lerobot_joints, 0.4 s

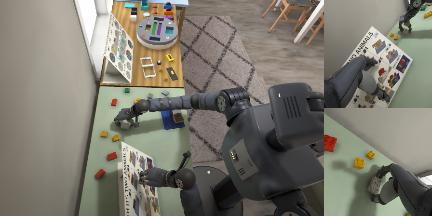R joints 0 36 5 96 23 -63 22, 503 -457 24, 0 0 -100, 94 -34 0, 57, tips 15 11 124, 24 83 125, 7 83 125, -10 40 66, -21 39 59. L joints 42 10 -57 121 24 -99 37, 420 -60 202, 0 0 -100, -82 57 0, 96, tips 15 12 123, 21 -106 124, 4 -106 125, -13 -107 122, -28 -104 102. Torso joints 740. Base. Camera 533 179 1159, -20 -52 -83, -96 25 8
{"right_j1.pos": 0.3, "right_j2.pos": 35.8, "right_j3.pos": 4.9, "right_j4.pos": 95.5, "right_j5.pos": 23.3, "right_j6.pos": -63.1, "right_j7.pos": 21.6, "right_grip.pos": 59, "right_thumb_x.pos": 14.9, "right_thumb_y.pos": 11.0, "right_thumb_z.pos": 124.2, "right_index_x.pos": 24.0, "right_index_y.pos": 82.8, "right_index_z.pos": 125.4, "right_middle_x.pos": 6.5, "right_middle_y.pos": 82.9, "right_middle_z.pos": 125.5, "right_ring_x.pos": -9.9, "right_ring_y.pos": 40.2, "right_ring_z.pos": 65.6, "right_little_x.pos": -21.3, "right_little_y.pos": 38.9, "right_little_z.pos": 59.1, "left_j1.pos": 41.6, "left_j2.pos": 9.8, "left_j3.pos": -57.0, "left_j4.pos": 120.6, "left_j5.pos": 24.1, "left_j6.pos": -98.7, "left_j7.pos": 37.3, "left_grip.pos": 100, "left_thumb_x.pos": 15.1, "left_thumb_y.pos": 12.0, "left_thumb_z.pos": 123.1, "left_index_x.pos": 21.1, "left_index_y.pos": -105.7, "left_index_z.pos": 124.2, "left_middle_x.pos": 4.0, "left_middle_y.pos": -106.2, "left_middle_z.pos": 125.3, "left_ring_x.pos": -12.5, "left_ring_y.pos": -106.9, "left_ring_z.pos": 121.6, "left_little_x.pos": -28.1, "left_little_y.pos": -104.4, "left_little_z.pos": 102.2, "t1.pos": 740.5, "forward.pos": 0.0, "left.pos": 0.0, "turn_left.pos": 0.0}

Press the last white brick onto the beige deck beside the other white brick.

{"right_j1.pos": 0.2, "right_j2.pos": 35.6, "right_j3.pos": 4.9, "right_j4.pos": 95.2, "right_j5.pos": 23.1, "right_j6.pos": -62.6, "right_j7.pos": 21.5, "right_grip.pos": 31, "right_thumb_x.pos": 15.0, "right_thumb_y.pos": 19.5, "right_thumb_z.pos": 124.2, "right_index_x.pos": 24.0, "right_index_y.pos": 73.4, "right_index_z.pos": 125.4, "right_middle_x.pos": 6.5, "right_middle_y.pos": 73.6, "right_middle_z.pos": 125.5, "right_ring_x.pos": -10.0, "right_ring_y.pos": 40.3, "right_ring_z.pos": 65.4, "right_little_x.pos": -21.0, "right_little_y.pos": 39.0, "right_little_z.pos": 59.1, "left_j1.pos": 41.6, "left_j2.pos": 9.8, "left_j3.pos": -57.0, "left_j4.pos": 120.6, "left_j5.pos": 24.1, "left_j6.pos": -98.7, "left_j7.pos": 37.3, "left_grip.pos": 100, "left_thumb_x.pos": 15.1, "left_thumb_y.pos": 12.0, "left_thumb_z.pos": 123.1, "left_index_x.pos": 21.1, "left_index_y.pos": -105.7, "left_index_z.pos": 124.2, "left_middle_x.pos": 4.0, "left_middle_y.pos": -106.2, "left_middle_z.pos": 125.3, "left_ring_x.pos": -12.5, "left_ring_y.pos": -106.9, "left_ring_z.pos": 121.6, "left_little_x.pos": -28.1, "left_little_y.pos": -104.4, "left_little_z.pos": 102.2, "t1.pos": 740.5, "forward.pos": 0.0, "left.pos": 0.0, "turn_left.pos": 0.0}
